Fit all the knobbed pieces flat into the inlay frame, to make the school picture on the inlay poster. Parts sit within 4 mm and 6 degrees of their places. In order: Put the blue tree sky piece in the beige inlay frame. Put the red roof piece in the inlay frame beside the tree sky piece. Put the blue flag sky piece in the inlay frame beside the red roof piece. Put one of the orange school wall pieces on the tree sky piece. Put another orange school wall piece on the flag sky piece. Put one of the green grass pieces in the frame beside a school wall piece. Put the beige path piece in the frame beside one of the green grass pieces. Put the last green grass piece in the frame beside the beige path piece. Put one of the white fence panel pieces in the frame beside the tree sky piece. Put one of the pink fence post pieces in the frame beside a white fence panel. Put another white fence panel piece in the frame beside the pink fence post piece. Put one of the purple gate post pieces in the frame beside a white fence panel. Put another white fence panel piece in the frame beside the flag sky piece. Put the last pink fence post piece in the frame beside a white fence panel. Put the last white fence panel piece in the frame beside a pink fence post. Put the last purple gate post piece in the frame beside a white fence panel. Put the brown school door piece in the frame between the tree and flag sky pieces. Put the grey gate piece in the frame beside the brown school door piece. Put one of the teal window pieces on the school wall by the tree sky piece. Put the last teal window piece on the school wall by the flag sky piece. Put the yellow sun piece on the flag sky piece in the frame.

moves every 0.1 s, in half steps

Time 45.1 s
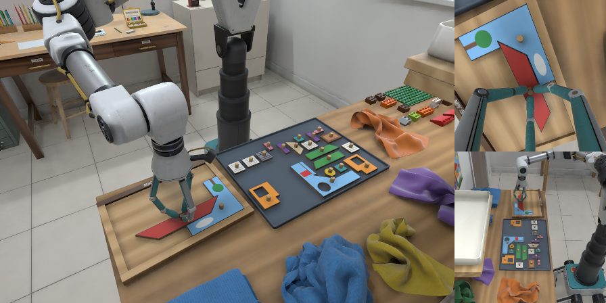C539 R474632348501600499465499406014t500487698i512507699m489507699e412537410

R568460524500520500500t500497500i502501500m497501500
R597474533500524500500t500498501i502501501
R622486541500526500500t500498501m498501501
R635494546500528500500
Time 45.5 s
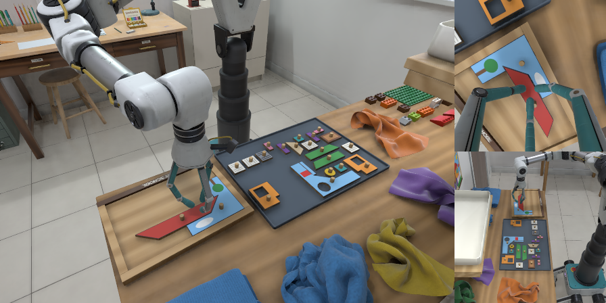C539 R486627352501600498455499411020t500484699i514508700m486508699e416539407

R640496549501528498500t500499500
R642496550501528498500e582530465
R640496549501528498500
R640496549499530497500
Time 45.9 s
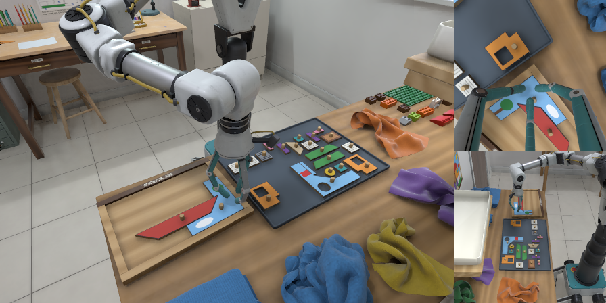C539 R508627359501600499442500419022t500483699i515508700m485508700e429544402

R642498550499530497500
R642498550499528497500
R642498550501528498500
R640498549501528498500
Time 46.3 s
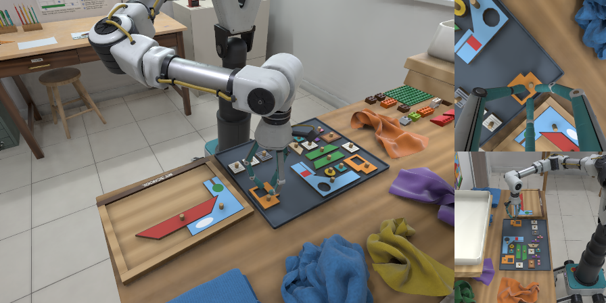C539 R530627366502600499430500429022t500483699i515508700m485508700e445549398

R642496550501528498500
R640496549501528498500
R642496550501528498500
R640500549499530497500
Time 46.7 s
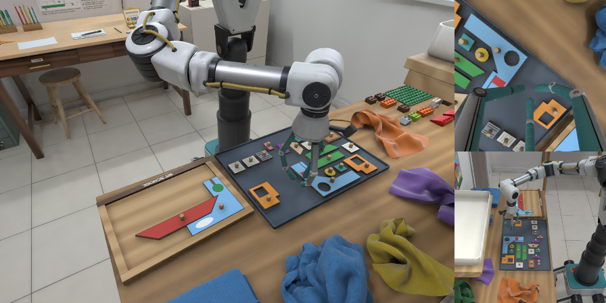C539 R552627374502600499420502440022t500483699i515508700m485508700e464552396

R633510545498530499500
R620520541498528499500
R591528533501522498500
R560528523501516498500
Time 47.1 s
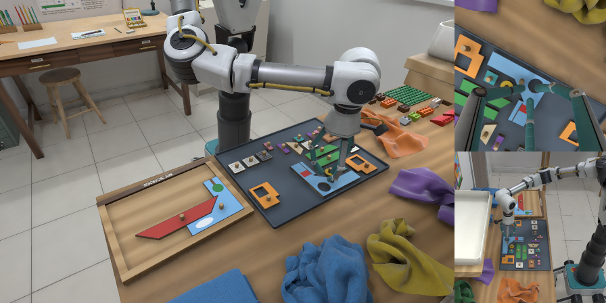C539 R571630380502600499412502453022t500483699i515508700m485508700e482554398

R529520513499510497500
hold
R505502504
hold
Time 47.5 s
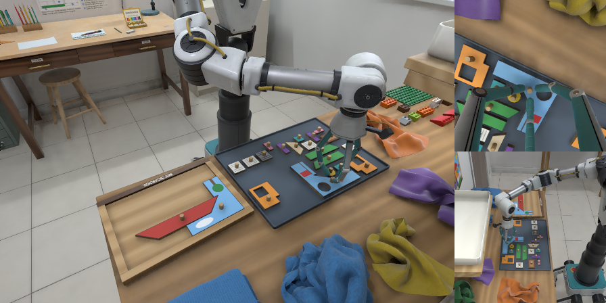C539 R575633381503600499410502457022t500483699i515508700m485508700e485556399

hold
R503512503t500502500i497498500m503499500
R503522503t500504500i495497500m505498500
R503526503t500504500i495497500m505498500
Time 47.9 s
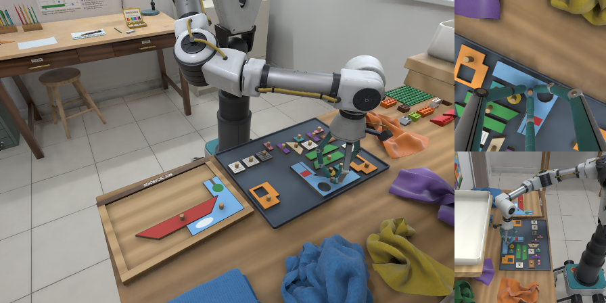C539 R576635382503600499410503457015t500486699i511506700m488507700e485556400

R501518503t500504500i496498500m504497500
Rt500504500m503498500
Rt500501500i497499499m502498499
Rt500505498i490494496m509495496
Rt500511496i484490493m516491493
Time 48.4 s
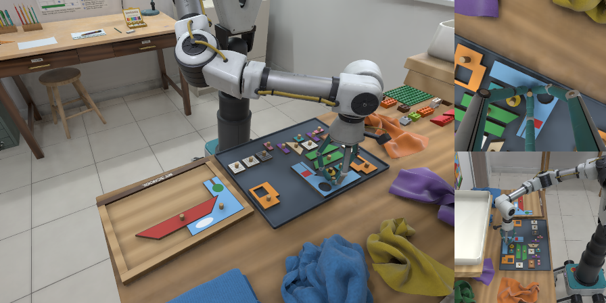C539 R576637382504600499410503457008t500489699i508505699m491505699e486557400

R501488503t500514494i481489491m518490491
R501474503m518490492
R500454500
R495442498
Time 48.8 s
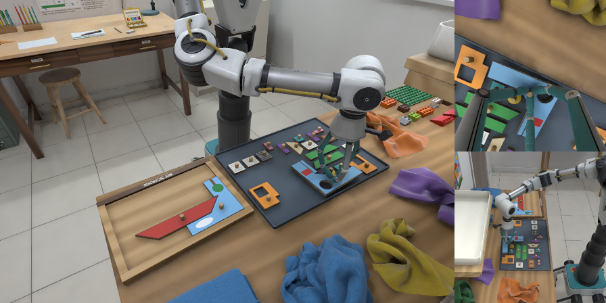C539 R576633381504600498410503457007t500490698i507504699m492505699e485556400

R477438492t500512496
R457444485
R426460470e433488487
R400476459e410494490
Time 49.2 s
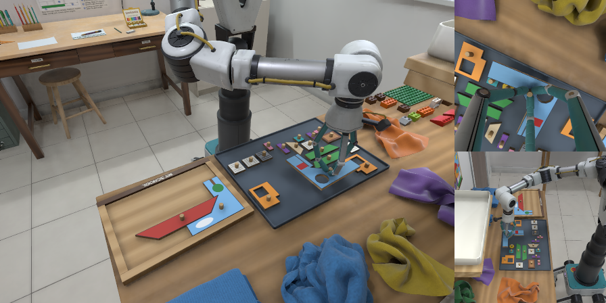C539 R568625378504600498410503457007t500490698i507504699m492505699e480553397

R381488452501498503500
R372494448
R370496447
R371496445
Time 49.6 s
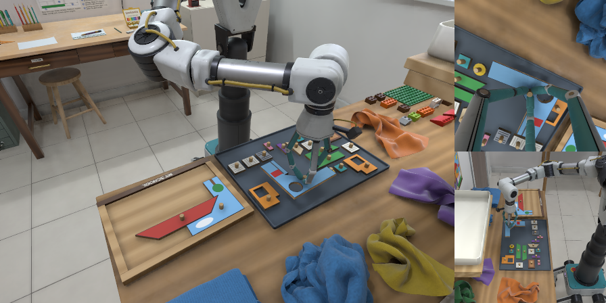C539 R549625370503600499410502456007t500490698i507504699m492505699e463552396

R371496445
R369498445502498501500
R370498447
R370496447
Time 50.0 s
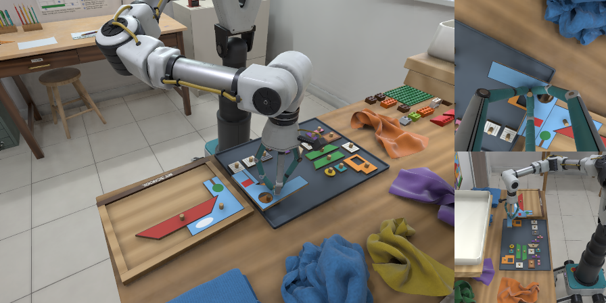C539 R528625361503600499410502456007t500490698i507504699m492505699e446549397

R370496447
R368496446499498502500
R369496445
R371496445
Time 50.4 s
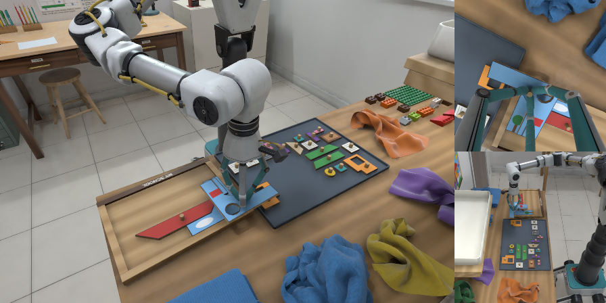C539 R508625352503600499411502455007t500490698i507504699m492505699e433545401

R371496445
R371496445
R368496446
R368496446499498502500
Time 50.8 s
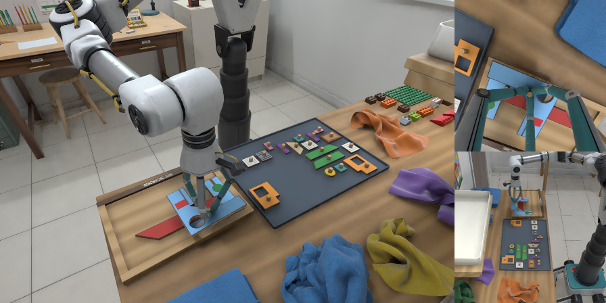C539 R487625343503600499411502455007t500490698i507504699m492505699e422541404

R370496447i483489492m517489493
R372496448
R378500449
R389506454
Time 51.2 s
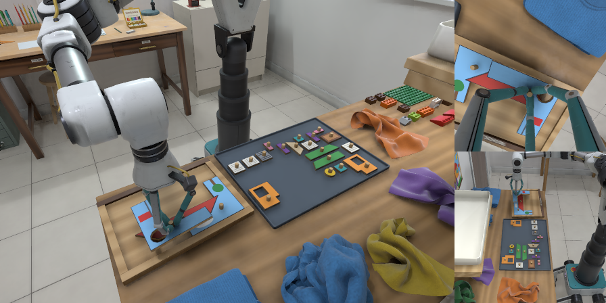C539 R468625334502600499411502454007t500489698i508504699m492505699e416538407

R415518465
R444528479
R471530491
R488526497
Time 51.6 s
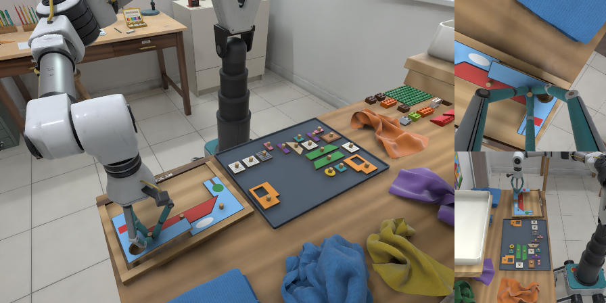C539 R458629330502600500411502454007t500489698i508504699m492505699e415538408

R497516501
R499508502
R501502503498498499500
hold
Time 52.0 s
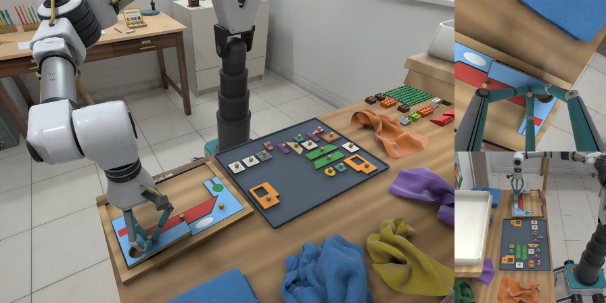C539 R458631330502600499411502454007t500489698i508504699m492505699e415539408

hold
R500496504500500500500
hold
hold
hold
R500496504
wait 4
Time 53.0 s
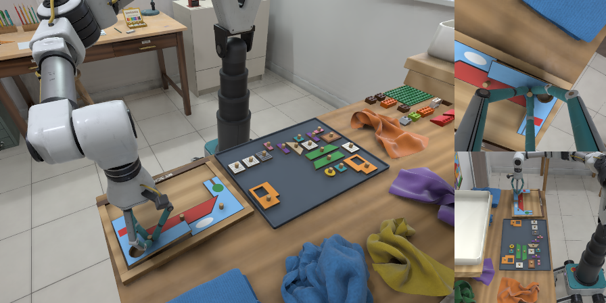C539 R458631330502600499411502454007t500489698i508504699m492505699e415539409

R501500503501502507500
R501502503501504512500
R504502502501504512500
R502502501500504509500
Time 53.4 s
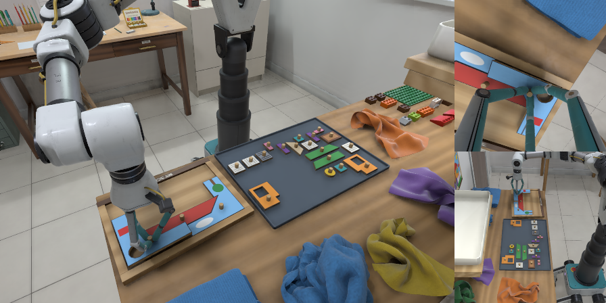C539 R458632330498600500411498455007t500489698i508504699m492505699e417539407

R499502502
R501504503
R501506503
R501508503
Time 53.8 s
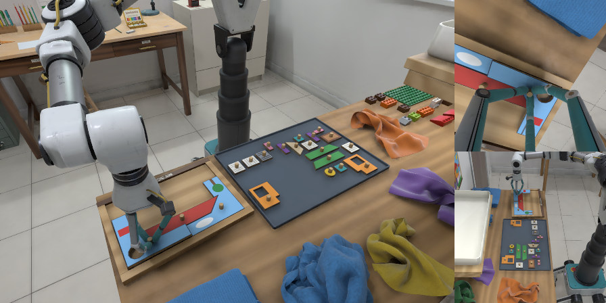C539 R458633330496600500410496456007t500489698i508504699m492505699e418540407

R501508503
R499506502500498500500t500512496m517489492
hold
R500500500
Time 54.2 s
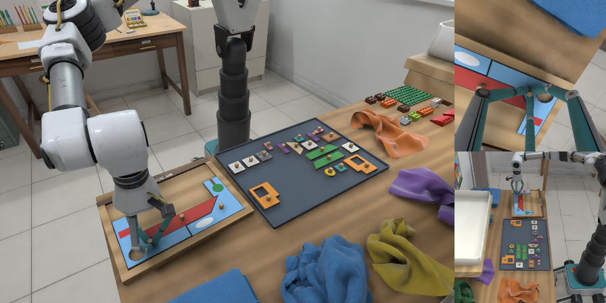C539 R458635330496600500411497455007t500489698i508504699m491505699e418540407

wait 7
R501496503
hold
hold
Rt500506498i491494496m509494496
R501494503t500501500i500500501m500500501
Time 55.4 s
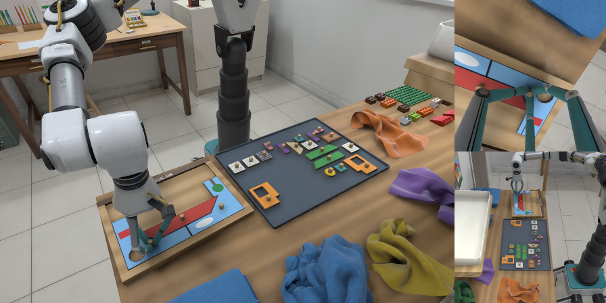C539 R458635330496600500411497455007t500489698i508504699m491505699e419540407

Rt500499500i501501500m499500500
R501490503t500499500i501501500m499501500
R501480503t500498499i501501499m499501499
R505468504t500497500i502501500m498501500
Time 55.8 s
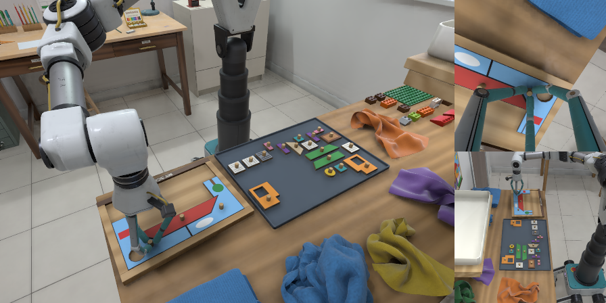C539 R458634330496600500411497455012t500487698i510505699m489506699e418540407

R517456510498496499500t500497500i503501500m497501500
R537454519498492499500i505502500m496502500
R568462533496490498500t500499501i504502500
R596476546497488497500t500499501
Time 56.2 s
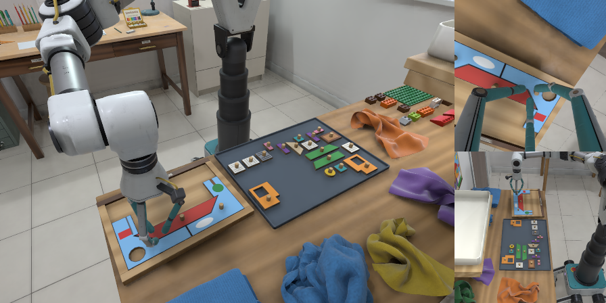C539 R464628332497600498412496452020t500484699i514508699m485508699e417538407

R615488557497486497500i501501500
R626494562497486497500t500499500
R629496564497486497500
R631496564495486496500
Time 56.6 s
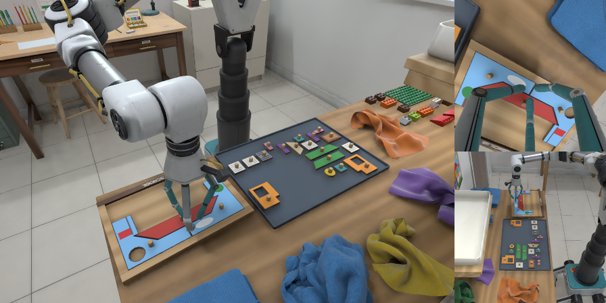C539 R483627341499600496416497445022t500483699i515508699m485508699e420540406

R631496564495486496500
R633498565495486498500
R633498565496486498500
R631498564496486498500
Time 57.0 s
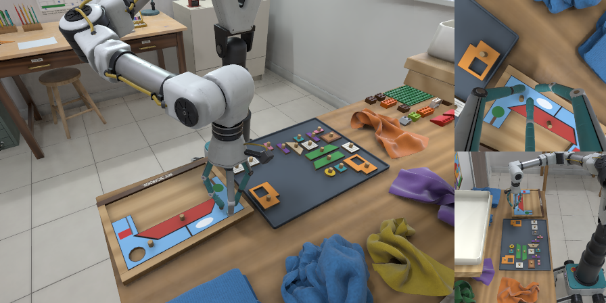C539 R504627351500600494421497439022t500483699i515508699m485508699e427543403

R632496563496486498500
R632496563495486496500
R631496564495486498500
R633498565495486498500
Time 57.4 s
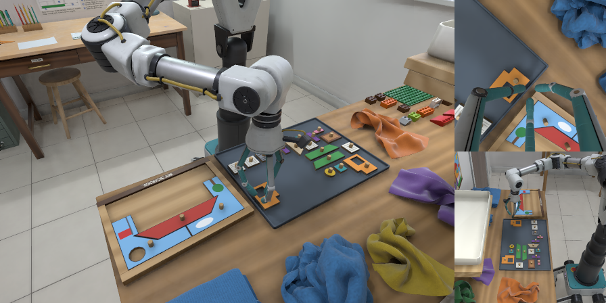C539 R525627360502600492425496434022t500483699i515508699m485508699e439547399

R633496565495486498500
R633496565495486498500
R631496564495486498500
R631498564495486498500
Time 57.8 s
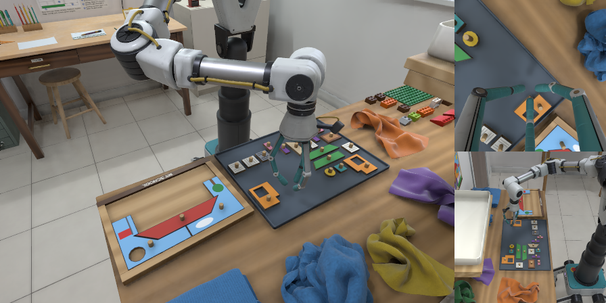C539 R545627370504599489431495428022t500483699i515508699m485508699e454551397

R632498563495486498500
R632498563495486498500
R632498563495486498500
R631498564495486498500
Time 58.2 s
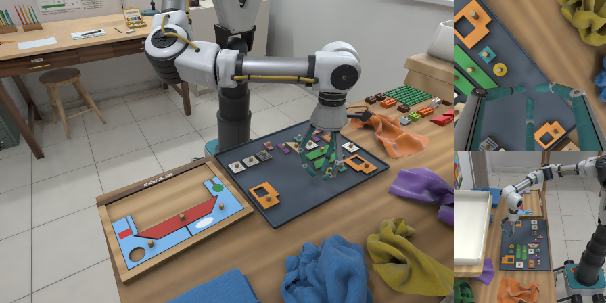C539 R566627379506599487436494423022t500483699i515508699m485508699e471553397

R631496564495486498500
R631498564495486498500
R631498564495486498500e616506529
R629498564495486498500e618504534
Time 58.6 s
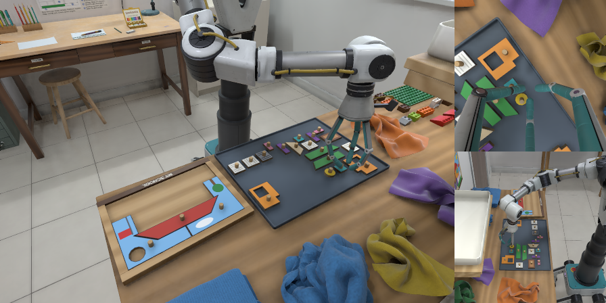C539 R587627388508599485442492419022t500483699i515508699m485508699e490554400

R624510561492486498500e611506540
R611520555492486498500e600506541
R584528543495488498500
R556526528496492498500
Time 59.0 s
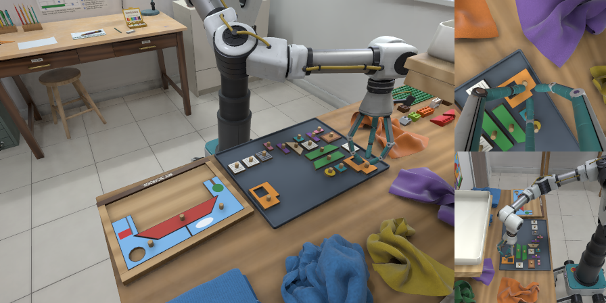C539 R603630396509598483448490415022t500483699i515508699m485508699e506555406

R528518515
hold
hold
hold
hold
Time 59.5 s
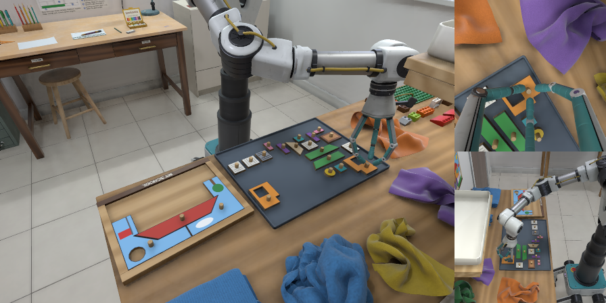C539 R606632397510598482449490415022t500483699i515508699m485508699e509555408

hold
hold
R499500502
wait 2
R501514503t500505500i496498500m504498500
R501524503
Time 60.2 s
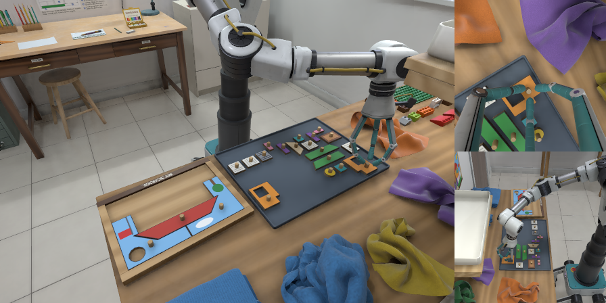C539 R606633397510598482449490415020t500484699i514508699m486508699e509556408

R500528504i496498500m504498500
R501518503t500504500i496498500m504498500
R501508503t500503499i496498499m504498499
Rt500508497i490494496m510494496
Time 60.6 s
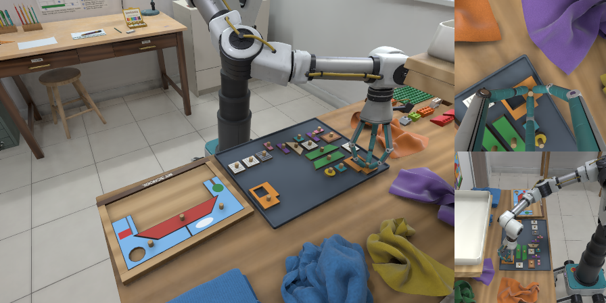C539 R606637397510598482449490415010t500489699i510506700m490506700e509557409

Rt500513495i484491493m516490493
Rt500514495i482490492m518489492
R501488503t500513495
R499474502
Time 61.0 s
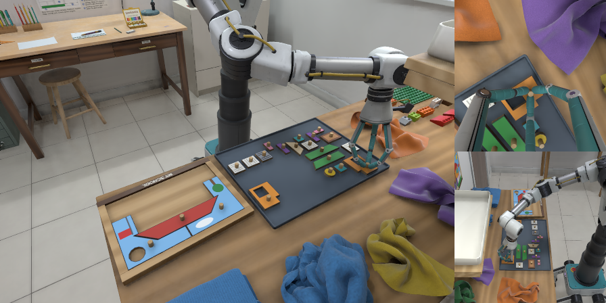C539 R606636397510598482449490415007t500491698i509505699m491505699e509557409

R499454502
R494442499498502499500
R477438496500512500500
R454444490500524500500
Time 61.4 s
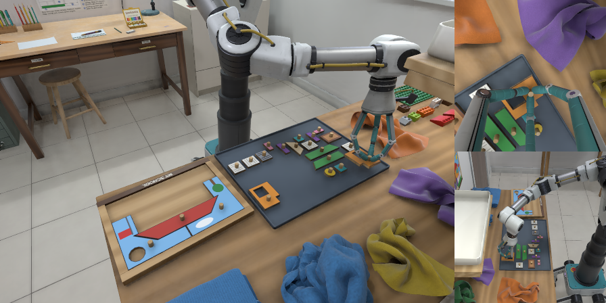C539 R604628397510598481446490416007t500491698i509505699m491505699e508554406

R421458481501534498500
R391476474501540498500e407510468
R371488470503542499500e388516471
R361494467503544499500e382516475
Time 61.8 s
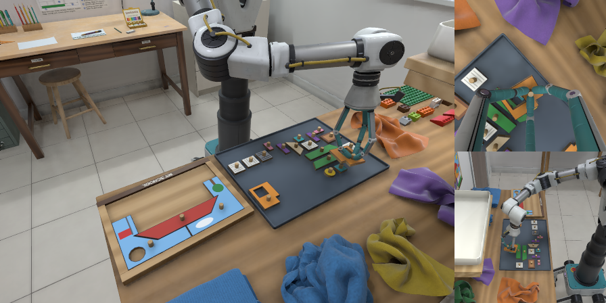C539 R587624392507598480430491429007t500491698i509505699m491505699e495554401

R359498466502546501500e379512480
R357498466502546501500
R357498466502546501500
R358496464502544501500
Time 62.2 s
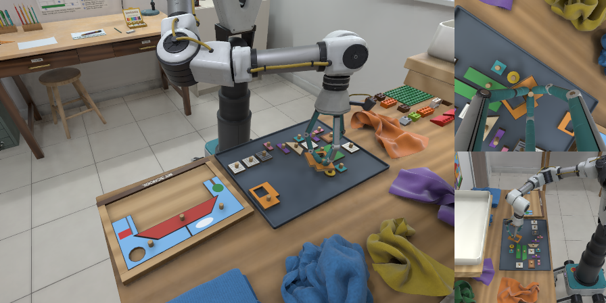C539 R565624386503598480415492449007t500491698i509505699m491505699e476556398

R357498466502544501500
R357498466502544501500
R357496466502546501500
R357498466502546501500
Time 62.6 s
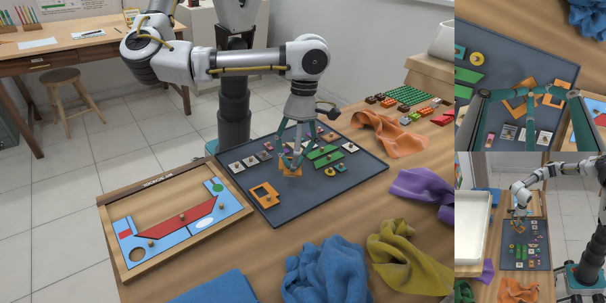C539 R542624380498598481405493470007t500491698i508505699m491505699e457555398

R358496464502546501500
R358498464503544499500
R356496463503544499500
R357496466504544502500
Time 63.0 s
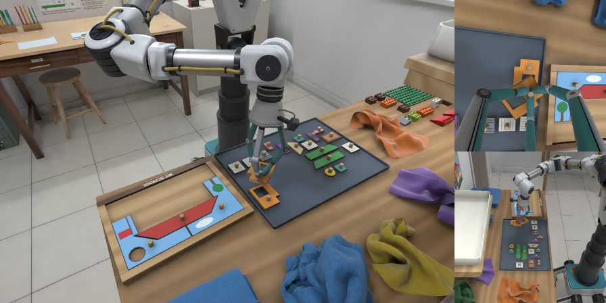C539 R520624374495598483400494494007t500491698i508505699m491505699e438551401

R356496463504546502500
R358496464504546502500
R356496463502546501500t500511496i482491492
R358498464502544501500
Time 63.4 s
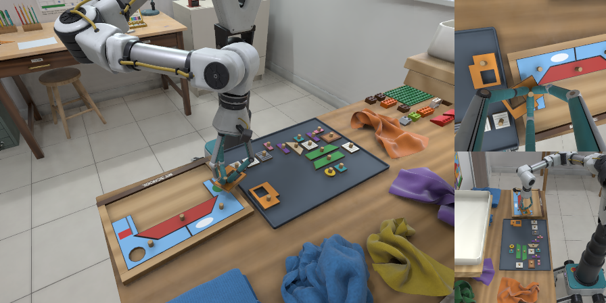C539 R497624369491599487402493519007t500491698i508505699m491505699e422545406

R364502466502544501500
R376508468502544501500
R405520476502538501500
R437530484502528501500
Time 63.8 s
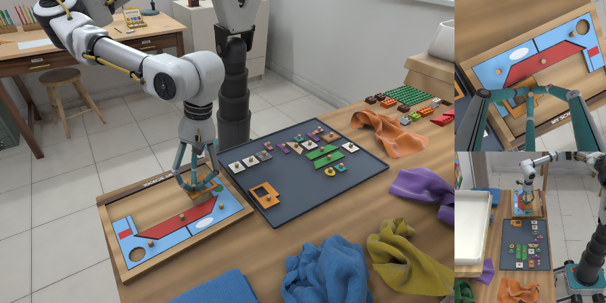C539 R478627364488599491409493540007t500491698i508505699m491505699e410539412

R466534493502518501500
R486530498
hold
R499508502
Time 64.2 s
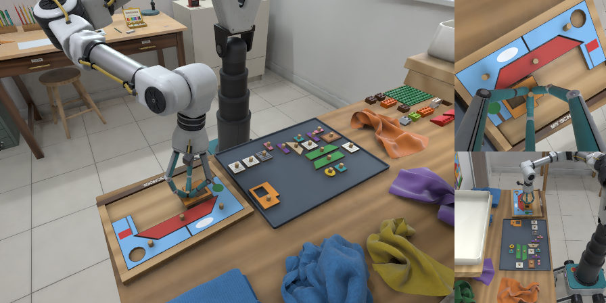C539 R475631363487599492411492545007t500491698i508505699m491505699e409540413

R499500502498500499500
hold
hold
hold
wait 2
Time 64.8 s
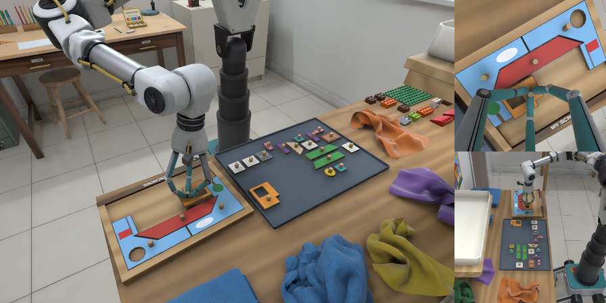C539 R475632363488599492411493545007t500491698i508505699m491505699e409540413

R501500503502498501500
R501502503504496502500
R503506503505494504500
R501508503
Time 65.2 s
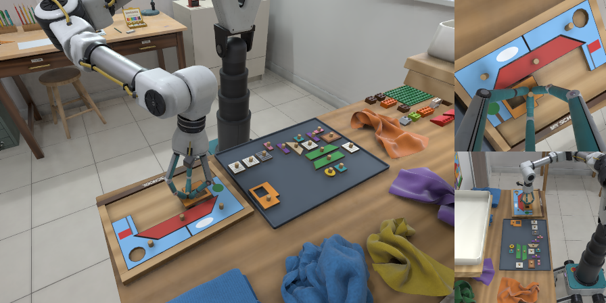C539 R475632363487599493410491543007t500491698i508505699m491505699e410540413

R501508503
R499508502
R501508503
R504508502
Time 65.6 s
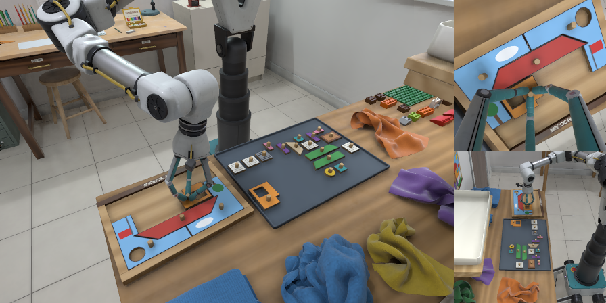C539 R475634363486599493410490542007t500491698i508505699m491505699e411541413

R505506502500502500500
R507504503
hold
R505500502500502500500
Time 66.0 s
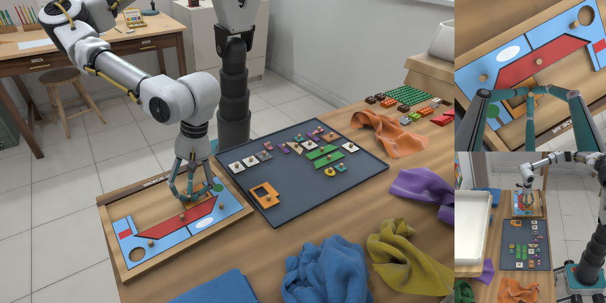C539 R476635363486599494410490543007t500491698i508505699m491505699e411542412

R504498502
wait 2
Rt500508497i487492494m514492494
R501496503t500503499i496497498m505497498
R501494503t500499500i501500500m499500500
R501492503t500499500i501501500m499501500
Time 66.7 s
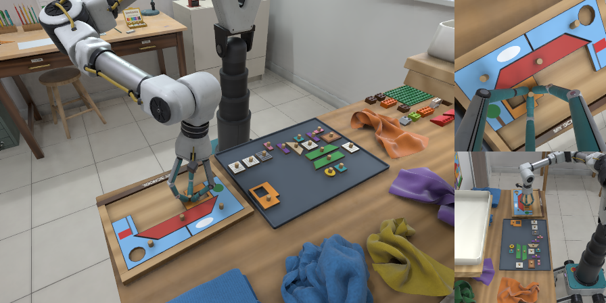C539 R476635363486599494411490544009t500490698i509506699m490506699e412542412

R501480503t500498500i501501500m499501500
R504468502t500498500i502501500m498501500
R519458502501500498500t500497500i502502500m497501500
R540454503502500495500i503502500m497501500
